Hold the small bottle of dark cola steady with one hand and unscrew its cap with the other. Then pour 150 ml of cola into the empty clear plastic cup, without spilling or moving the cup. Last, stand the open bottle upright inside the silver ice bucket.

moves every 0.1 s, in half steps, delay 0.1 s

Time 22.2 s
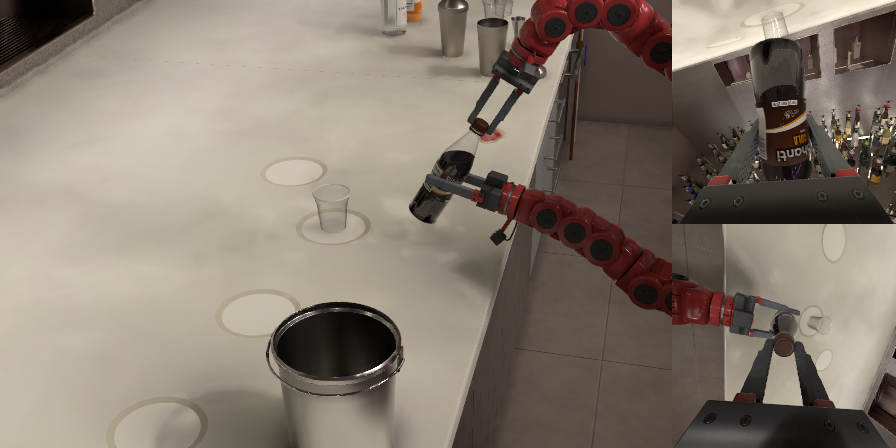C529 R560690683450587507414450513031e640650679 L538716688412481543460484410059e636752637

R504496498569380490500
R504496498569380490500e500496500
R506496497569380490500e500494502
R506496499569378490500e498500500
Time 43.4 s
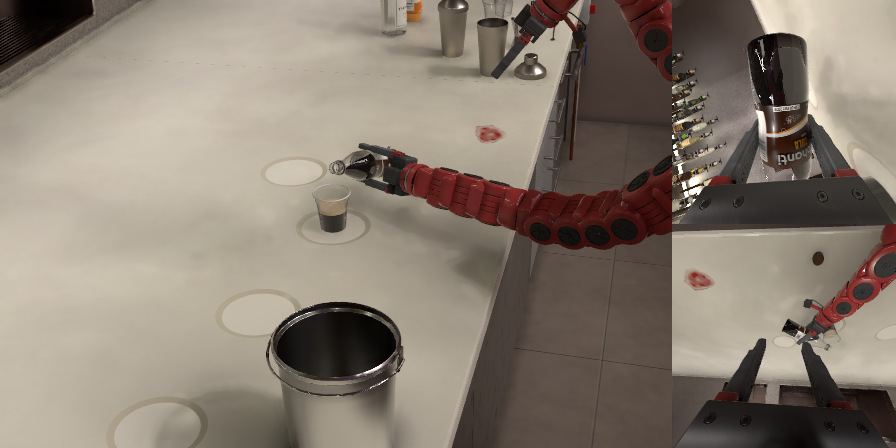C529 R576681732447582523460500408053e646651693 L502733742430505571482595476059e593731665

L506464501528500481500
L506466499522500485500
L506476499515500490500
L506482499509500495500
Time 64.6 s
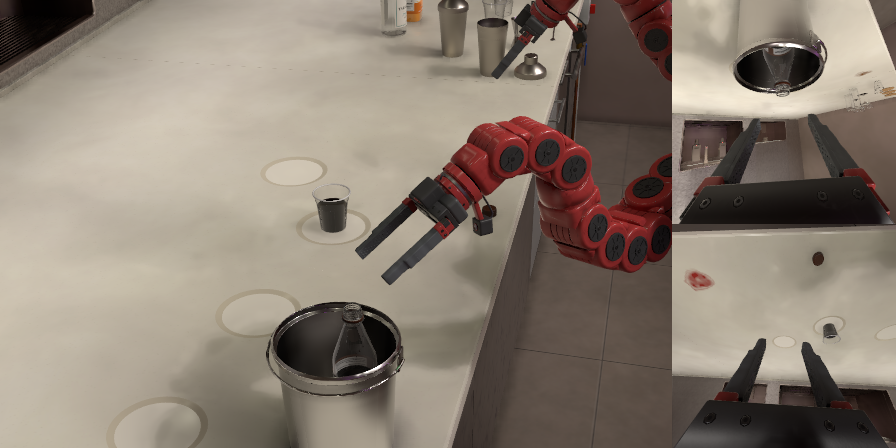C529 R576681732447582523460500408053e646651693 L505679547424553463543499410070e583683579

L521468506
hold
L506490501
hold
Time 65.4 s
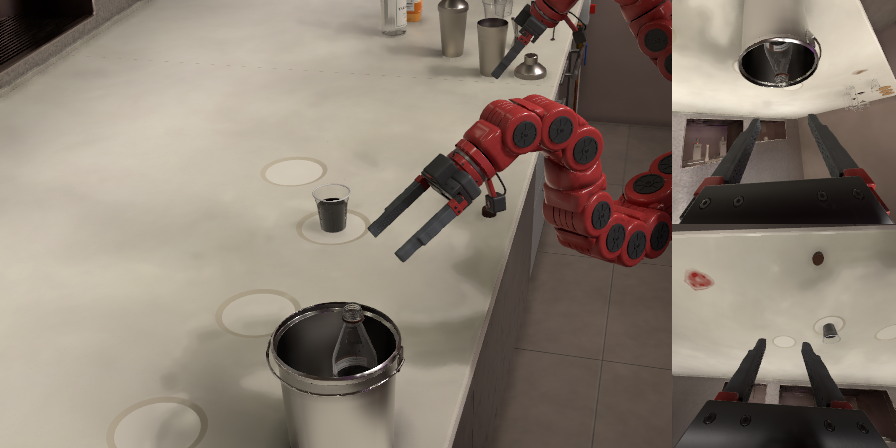C529 R576681732447582523460500408053e646651693 L508673549424554463543499410070e584678579

L470546485500500500497
L457568481500500500497
L447584476502500500497
L443590474500500502497
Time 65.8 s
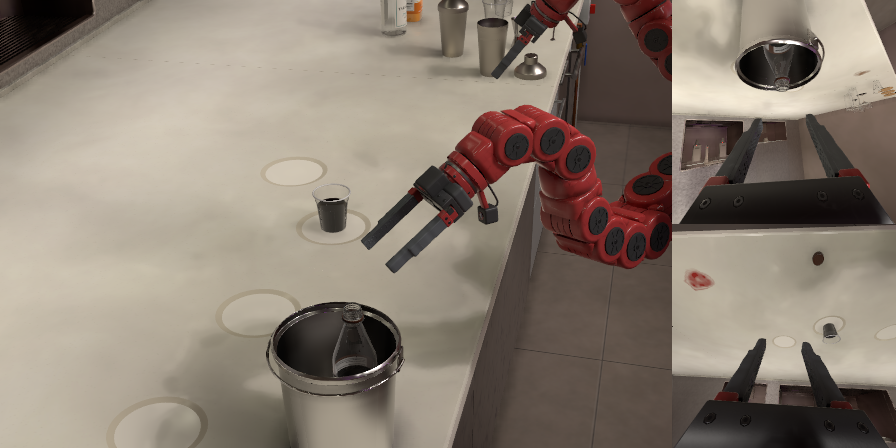C529 R576681732447582523460500408053e646651693 L505679547425555464543499410064e583682579

L447586474500500502497
L453578477498500502497
L461562480498500502496
L472554483
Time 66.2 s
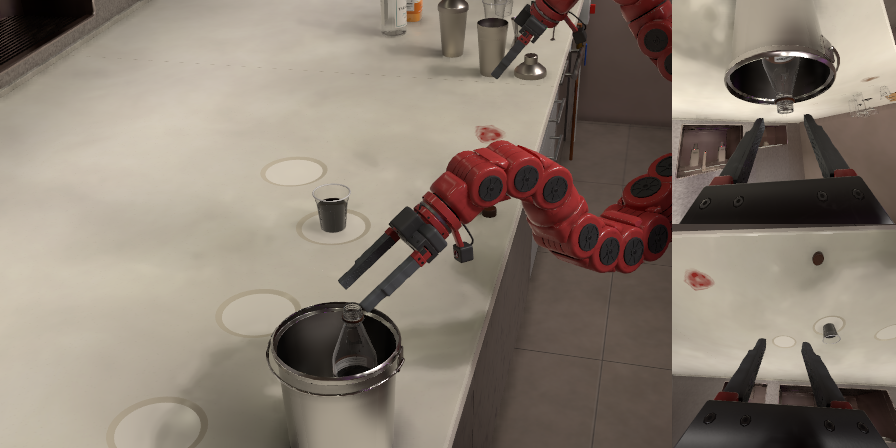C529 R576681732447582523460500408053e646652693 L495692543424555464543500410058e580689580

L478538486
L487526491
L493514495
hold
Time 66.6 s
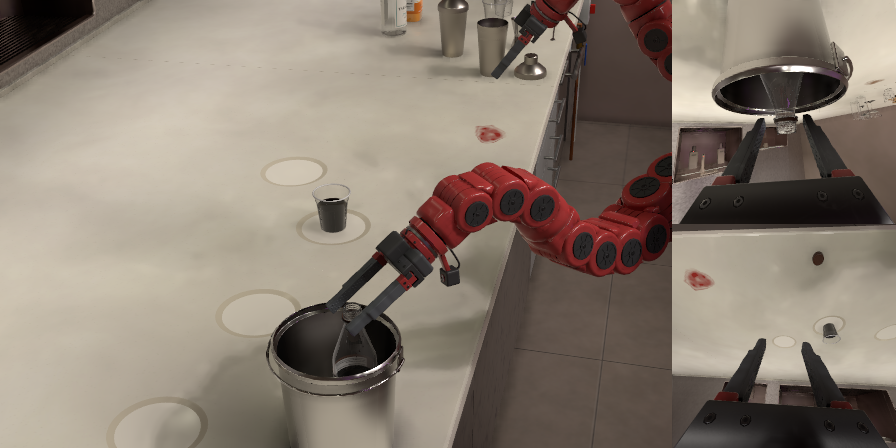C529 R576681732447582523460500408053e646652693 L491700541424554464543500410055e579693581

hold
L504498498500500500497
hold
hold
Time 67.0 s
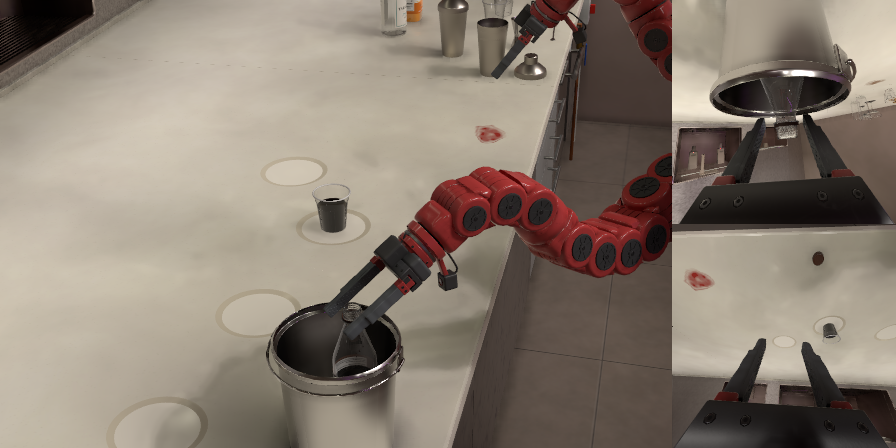C529 R576681732447582523460500408053e646651693 L490701541424554464543499410055e579693581

L502498500500500500497
hold
L502498500500500500497
hold
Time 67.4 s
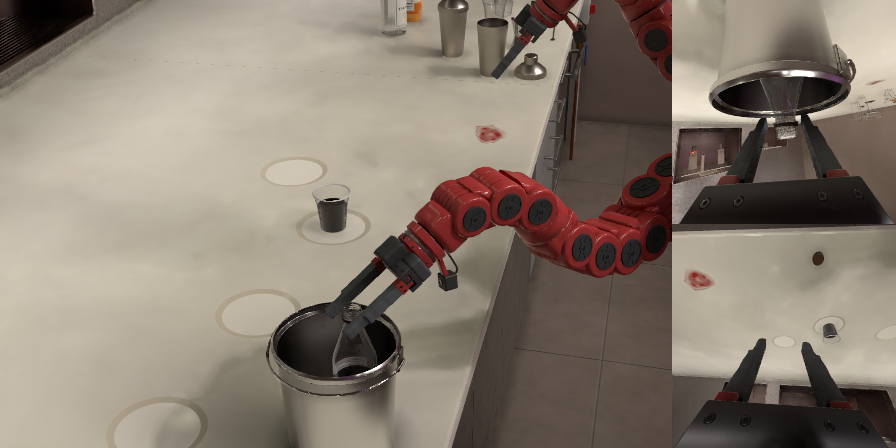C529 R576681732447582523460500408053e646651693 L490701541424554464543499410049e579693581

L504496498500500500497
hold
L504496500500500502497
hold
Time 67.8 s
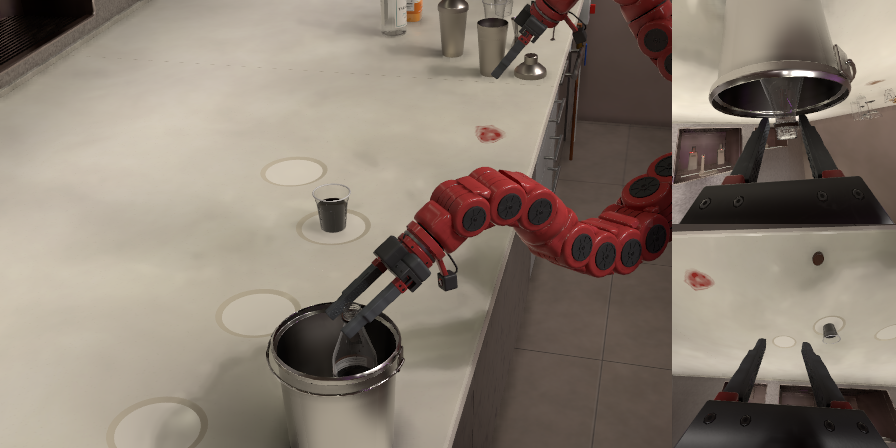C529 R576681732447582523460500408053e646651693 L490701541424554464543499410043e579693581

L502498500500500500497
hold
L502496498500500500497
hold
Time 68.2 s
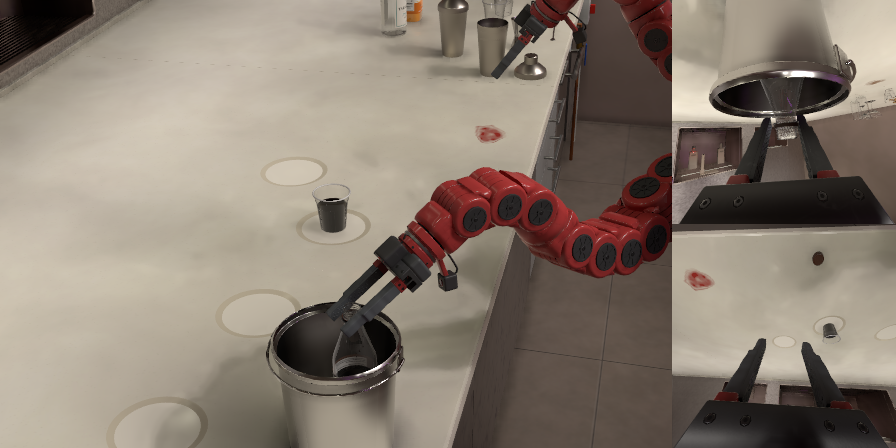C529 R576681732447582523460500408053e646651693 L490701541424554464543499410037e579693581

L504496500500500500497
hold
L504496500500500500497
hold
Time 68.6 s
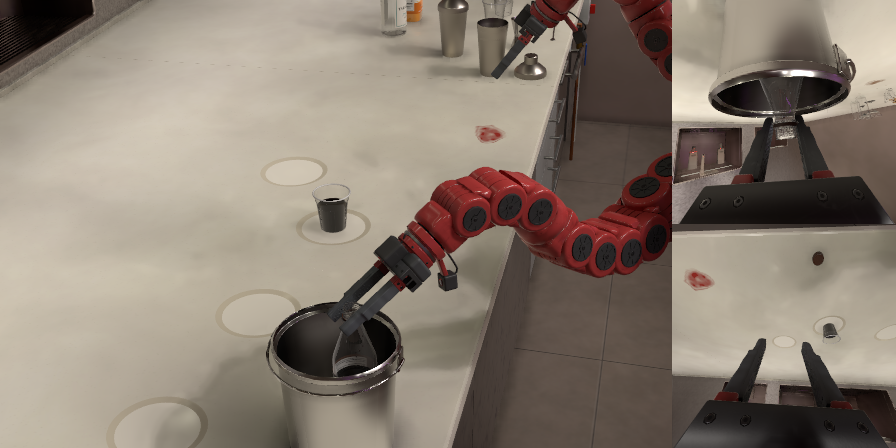C529 R576681732447582523460500408053e646651693 L490701541424554464543499410028e579693581

L502498500502500502497
hold
L502498500500500500497
L502498500500500500500
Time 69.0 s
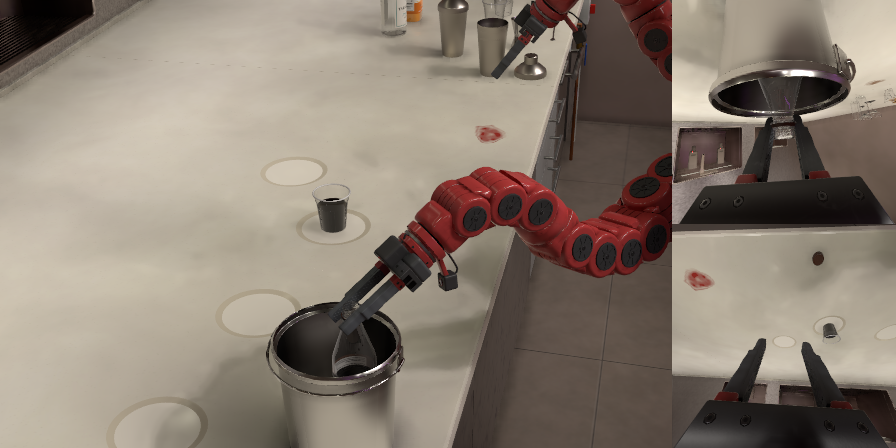C529 R576681732447582523460500408053e646651693 L490701541424554464543500410026e579693581

hold
hold
L504492500
L504484500
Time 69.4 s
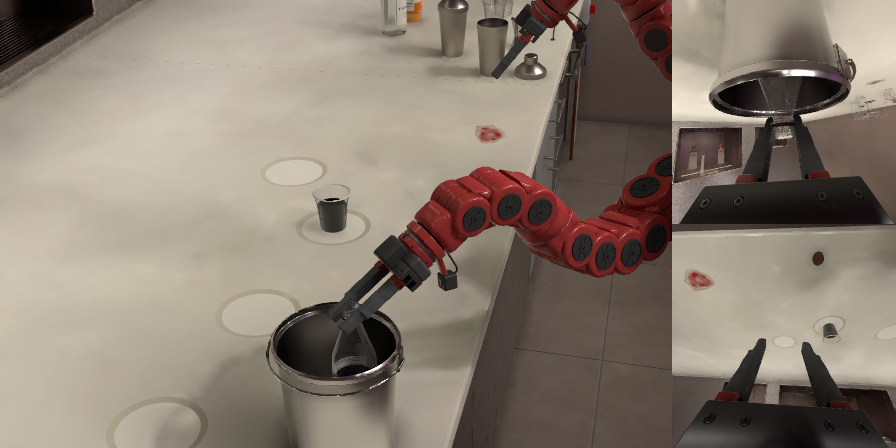C529 R576681732447582523460500408053e646651693 L490701541424554464543499410026e579693581

L504464500
L502440498
L504414498
L504394500
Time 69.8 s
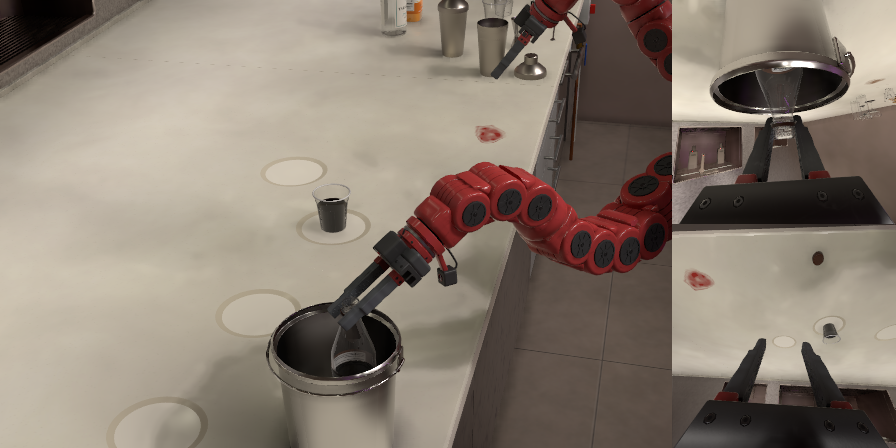C529 R576681732448582523460500408053e646651693 L490698541424555464543500410026e578691581

L504378500
L504376502
L504376500
L506378499
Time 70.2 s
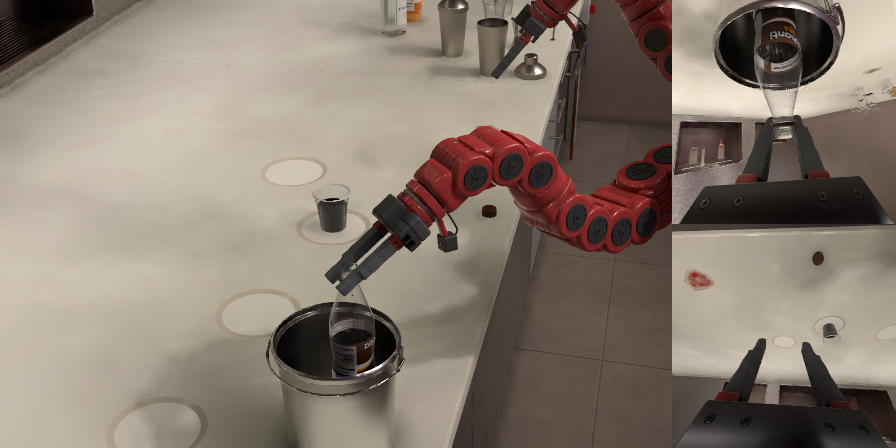C529 R576681732447582523460500408053e646652693 L490682541424554464543500410026e576677581

L506374499
L506374499
L506378499
L506382499e499386512
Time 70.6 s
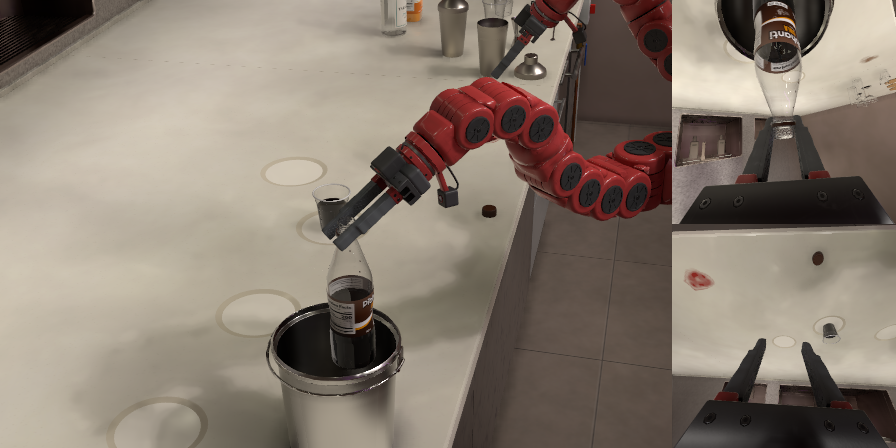C529 R576681732447582523460500408053e646652693 L490664541424555464543500410026e573660583

L506406499e501404508
L506428499500498500497e503428506
L504454500e503458506
Le500478504
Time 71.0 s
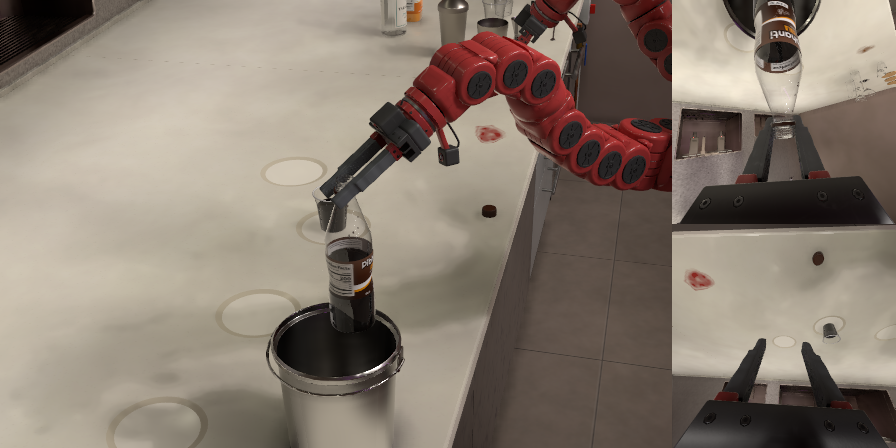C529 R576681732447582523460500408053e646651693 L490648541424555464543500410026e573644585

L504488500
hold
hold
hold
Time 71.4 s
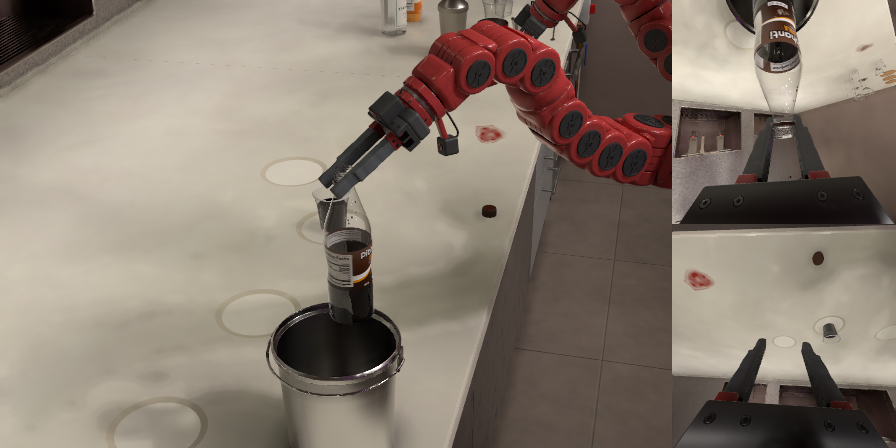C529 R576681732447582523460500408053e646652693 L490646541425555464543500410026e574641585

hold
hold
L503494510500502502500
L501492524
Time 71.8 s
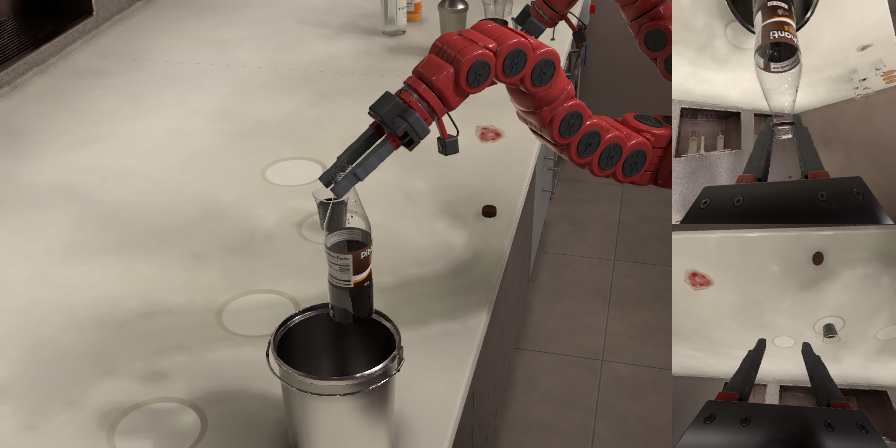C529 R576681732447582523460500408053e646652693 L490646541425555464543500410026e573641585

L497490547500506502500
L492486569500508500500
L487486594498512500500
L483488613500514500500
